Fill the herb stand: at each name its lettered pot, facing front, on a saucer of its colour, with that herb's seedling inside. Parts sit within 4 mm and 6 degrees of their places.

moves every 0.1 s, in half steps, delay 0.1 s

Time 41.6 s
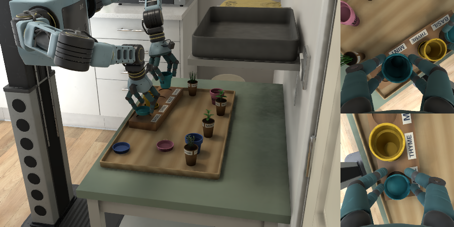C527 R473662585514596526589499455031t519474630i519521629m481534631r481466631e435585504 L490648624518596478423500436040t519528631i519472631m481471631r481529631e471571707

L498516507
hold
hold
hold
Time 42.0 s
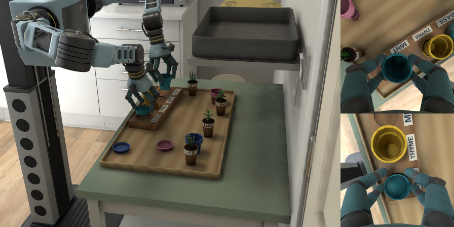C527 R473662586514596526589500455031t519474630i519521629m481534631r481466631e436585505 L490651626518596479425500434040t519528631i519472631m481471631r481529631e470572709

hold
hold
R499500498
R499500496 L498498499
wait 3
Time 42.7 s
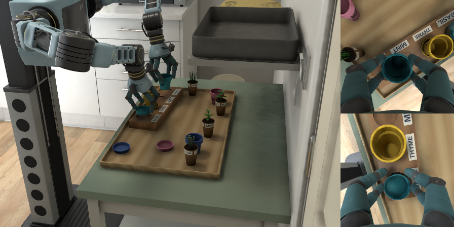C527 R473662585514596526589500455031t519474630i519521629m481534631r481466631e436585505 L490651626518596479425500434040t519528631i519472631m481471631r481529631e470572708

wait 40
Li501511498m501513497r501486496
hold
hold
hold
hold
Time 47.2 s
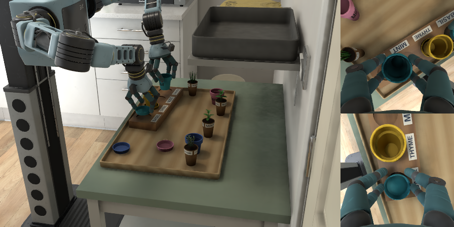C527 R473662585514596526589500455031t519474630i519521629m481534631r481466631e436585505 L490651626518596479425500434040t519528631i519472631m481471631r481529631e470572708

Li501511498m501513497r501487497
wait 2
R498510499
R498520499
R498524499
R498520501
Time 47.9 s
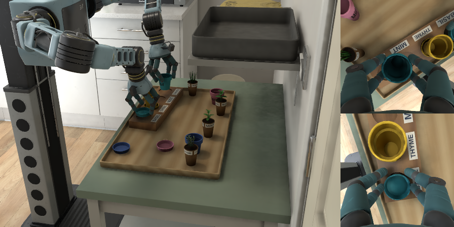C527 R473664585513596526589500455031t519474630i519521629m481534631r481466631e436586505 L490651626518596479425500434040t519528631i519472631m481471631r481529631e470572708

R498512501
Re505494505
Li501511498m501513497r501487497
Li501511498m501513497r501487497
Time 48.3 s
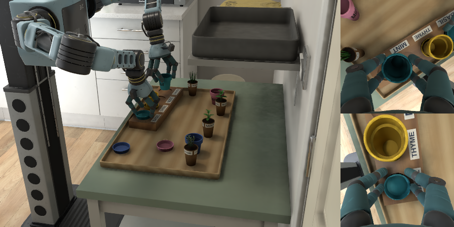C527 R473666585514596526589499455031t519474630i519521629m481534631r481466631e436587505 L490651626518596479425500434040t519528631i519472631m481471631r481529631e470572708

Li501511498m501513497r501487497
Li501511498m501513497r501487497
Li501511498m501513497r501487497
Li501511498m501513497r501487497
Li501511498m501513497r501487497
Li501511498m501513497r501487497
Li501511498m501513497r501487497
Li501511498m501513497r501487497
Li501511498m501513497r501487497
Lt499494499i501511498m501513497r501487497
Li501511498m501513497r501487497
Li501511498m501513497r501487497
Li501511498m501513497r501487497
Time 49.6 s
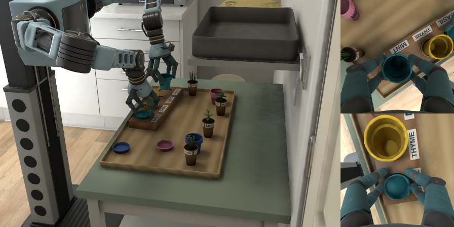C527 R473666585514596526589500455031t519474630i519521629m481534631r481466631e437586505 L490651626518596479425500434040t518528631i519472631m481471631r481529631e470572708

Li501511498m501513497r501487497
Li501511498m501513497r501487497
Li501511498m501513497r501487497
Li501511498m501513497r501487497
Li501511498m501513497r501487497
Li501511498m501513497r501487497
Li501511498m501513497r501487497
Li501511498m501513497r501487497
L498498501500498500500i501511498m501513497r501487497
R498502501t500496501i500505501m500491499r500509499 L498498501500494500500i501511498m501513497r501487497
Rt500490501i500513502m500500499r500500499 L500496500500488500500i501511498m501513497r501487497
Rt500485501i500519502m500507500r500493500 L502494499500476500500i501511498m501513497r501487497
Rt500487501i500517501m500508500r500492500 L506492498500464500500i501511498m501513497r501487497
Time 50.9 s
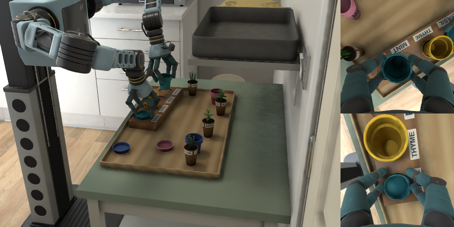C527 R473666585514596526589500455038t519471631i519525630m481535631r481465631e437586506 L490651626519596479427500432040t518528631i519472631m481471631r481529631e470572708

R498492499m500508500r500492500 L506492498500456500500i501511498m501513497r501487497
R496482499m500504500r500496500 L506490498500456500500i501511498m501513497r501487497
R494462502504502499500m500501500r500499500 L504492499500464500500i501511498m501513497r501487497
R490446503507506496500 L504494499500474500500i501511498m501513497r501487497
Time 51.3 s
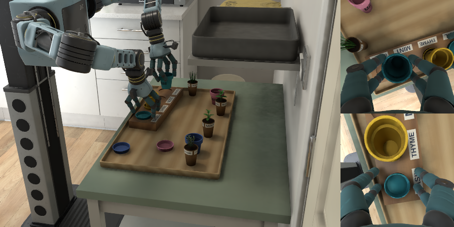C527 R473665585514596526589500455067t519458632i519541631m481542631r481458631e436586505 L492650626523596484445499416040t518528631i519472631m481471631r481529631e471571706

R491438505516514491500
R493442504525524485500 L498498501499494498500
R510452499532532479500
R531460494536536472500
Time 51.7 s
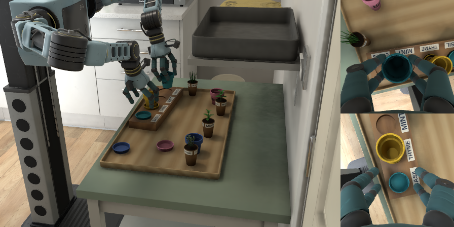C527 R472655586520592533586500448068t519458632i519541631m481542631r481458631e431583501 L492649626524596487455499410040t518528631i519472631m481471631r481529631e472571705

R553466490540540464500
R565472487541544460500 L500498500
R563476487537542461500
R555482489531536463500
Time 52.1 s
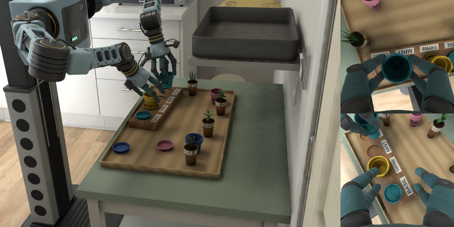C527 R481649585546577545570499429068t519458632i519542631m481542631r481458631e421588494 L492649626525596487456499410040t518528631i519472631m481471631r481529631e472571705

R540486493521526471500
R528490495513516480500
R516494498507508488500
hold
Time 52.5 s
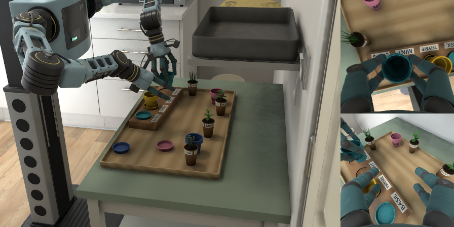C527 R490645583566560546557500418068t519458632i519542631m481542631r481458631e416595493 L492649626525596487456500410040t518528631i519472631m481471631r481529631e472571705

R502498499501502498500
hold
hold
R492502494499502502500t500502499i500499500m500498500r500502500 L489500499500496500500
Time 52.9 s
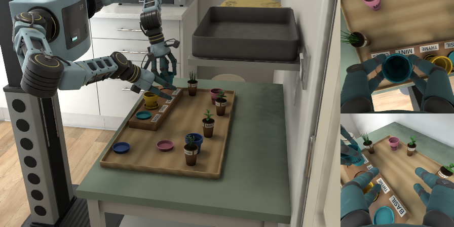C527 R491645583568557545555500417068t519458632i519542631m481542631r481458631e416596493 L492649626525596487455500410040t518528631i519472631m481471631r481529631e472571705

R488506485497504505500i500495500m500494500r500505500 L476500494500488500500
R478512471494510510500i500499500m500499500r500501500 L453500488500474500500e513490472
R467516455490514515500 L433502483500458500500
R454524438487520522500r500499500 L408502475501440502500
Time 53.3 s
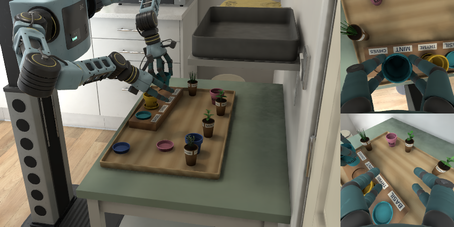C527 R489647579568561542552500415063t519460631i519539631m481539631r481460631e414596493 L487649624526596490465499406040t518528631i519472631m481471631r481529631e473570703

R444530424485526529500m500501500 L391504472501426502500
R439534413485530535500 L380504468500418500500
R436534410485532537500 L379506467500416500500
R436536408486532539500 L386506461500416500500e517520363
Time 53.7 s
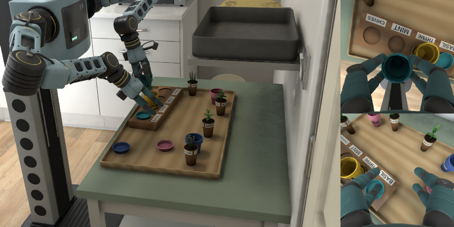C527 R479652565561575525538500407064t519460631i519540631m481540631r481460631e406593490 L469650619528596502509500400040t518528631i519472631m481471631r481529631e479570687

R436536408488532541500 L398506453500420500500e505524366
R438536409490530540500 L427506443500428500500e495526381
R439534413492530539500 L459508432499436502500e489528406
R449530425495526535500 L501508421499434502500
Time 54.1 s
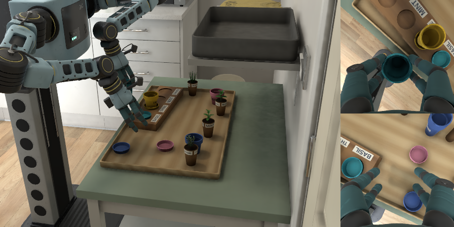C527 R468659548545589509520500402064t519460631i519540631m481540631r481460631e396590488 L452651610524596515553500415040t518528631i519472631m481471631r481529631e481574663

R456524437495522528500 L536508411498428501500
R470518456497516519500 L562506409498422501500
R478510471497510513500 L577504411498420499500
R488504487 L574504422498428499500
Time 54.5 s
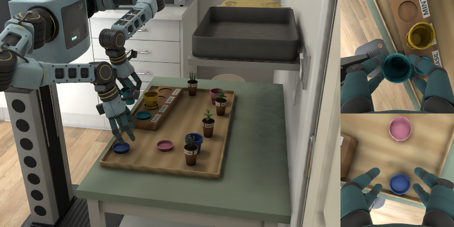C527 R461664536531595502507500400064t519460631i519540631m481540631r481460631e390589487 L459653594514596524585501447040t518528631i519472631m481471631r481529631e479579650

R495500495 L565504435498440499500
L548502454498458499500
L533500470498474499500
L519500487
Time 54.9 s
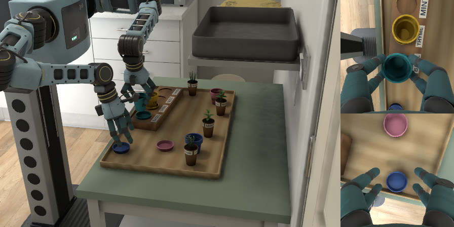C527 R460664535529596501506500400064t519460631i519540631m481540631r481460631e389588487 L469653583505596528598501480040t518528631i519472631m481471631r481529631e476583642

L509500495498496499500
L502500501
hold
hold
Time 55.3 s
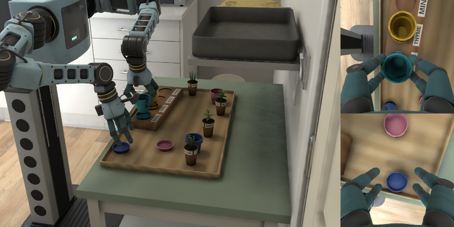C527 R460664535529596501506500400064t519460631i519540631m481540631r481460631e389588487 L471654582504596527599501483040t518528631i519472631m481471631r481529631e475583641

L499498502
hold
R499498504
L499498504
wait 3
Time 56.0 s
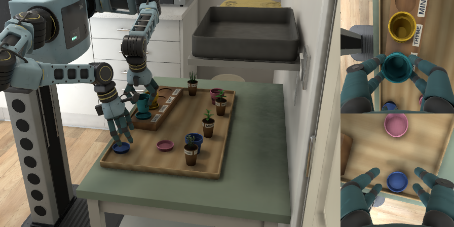C527 R460664535529596501506500400064t519460631i519540631m481540631r481460631e389588487 L471654582504596527599500483040t518528631i519472631m481471631r481529631e475583641

R499512502 L498508501
R499526502 L498518501501500498500
R499536502 L498528501
R498536501 L498528501
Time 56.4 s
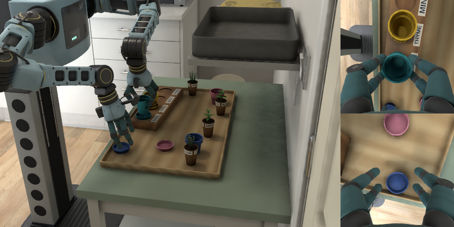C527 R460667535529596501506500400064t519460631i519540631m481540631r481460631e390589487 L471656582505596528598500483040t518528631i519472631m481471631r481529631e475584641

R498530501 L499526502500500500500
R497522503 L499520502
R499512502
hold
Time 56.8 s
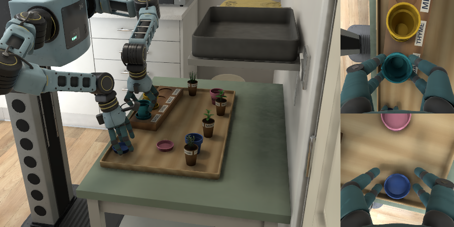C527 R460672535529596501506500400064t519460631i519540631m481540631r481460631e391590487 L471660581505596528598500483040t518528631i519472631m481471631r481529631e474586640

L499504502
hold
hold
R499500502t500512500i500488500m500488500r500512500 Lt500497499i500505499m500506499r500494499
R499502502 Lt500499500i500499500m500500501r500499500
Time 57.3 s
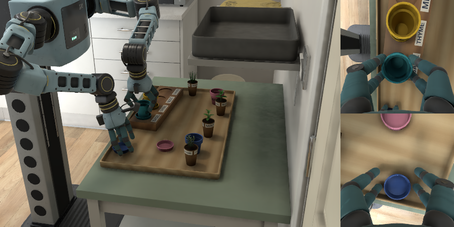C527 R460673535529596501506500400064t519460631i519540631m481540631r481460631e392591487 L471660581505596528598500483040t518528631i519472631m481471631r481529631e474587640

Rt500512500i500488500m500488500r500512500 Lt500502500i500498500m500498500r500502500
Rt500499500i500499499m500498499r500502499 Lt500504500i500496500m500496500r500504500
Rt499500500i500497499m500493499r500507499 Lt500510500i500489500m500490500r500510500
R499498502t500503499i500493498m500487498r500513498 Lt500510500
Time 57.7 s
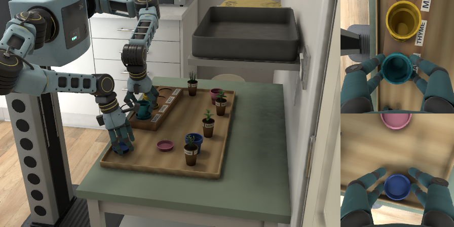C527 R460673535529596501506500400043t519470631i519530631m481535631r481465631e392591487 L471661581505596528598500483046t518531631i519469631m481468631r481532631e474587640

R499488502t500506499i500491498m500486498r500514498 L499488502t500507500i500493500m500494500r500506500
R499474502 L499476504500502500500t500502500
R499450502500498500500r500514497 L500454506502510499500
R499428504500496500500 L503436512502520499500
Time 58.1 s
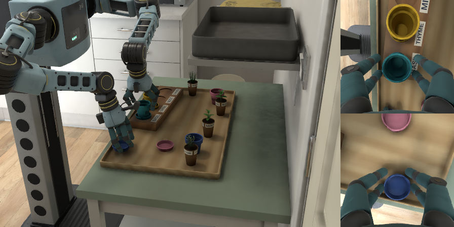C527 R460671535529596502506500400031t519475630i519522629m481534631r481466631e391590487 L471658582505596528598500482062t518539631i519461631m481461631r481539631e475586640

R504406515500492500500 L516428529504536499500
R509396533500490500500 L528432550506554498500
R518404559500488500500 L545450573507570496500
R527424586500486500500e585488502 L555468589507580496500
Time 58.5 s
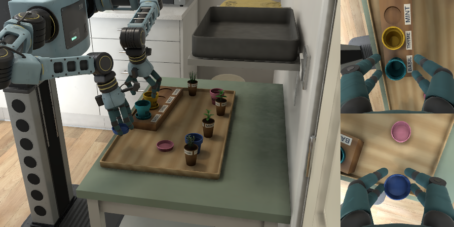C527 R461654538529596503511500401030t519475630i519521629m481534631r481467631e389587487 L475646587513595528591500458062t518539631i519461631m481461631r481539631e477579645

R536454608500484500500r500513498e621488511 L562486597507584494500
R539478620500484500500 L565496601507586494500
R539494628500484500500 L563500601506586492500
R539500630500484500500 L563500603506586492500
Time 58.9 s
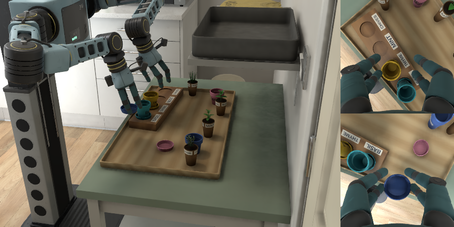C527 R467647557529596505520500402029t519475630i519521629m481534631r481467631e407586489 L486644604529594520558499418062t518539631i519461631m481461631r481539631e481572664

R539502630500484500500 L563500603506586490500
R539504630502484499500 L563502603504586491500
R539504630502484499500 L563502601501586489500
R539502630501484498500 L563500601499586490500e430510662
